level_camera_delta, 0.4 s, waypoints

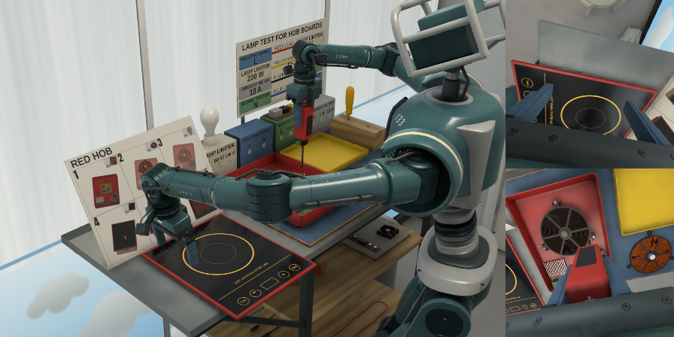R 151 741 1736, 1 100 0, 70 -1 72, 42. L -180 864 1237, 12 98 13, -71 0 70, 110. Base. Camera 986, 0 46 89, 100 0 0

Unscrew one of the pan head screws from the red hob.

R434496431501500500490 L500501500 B500500500
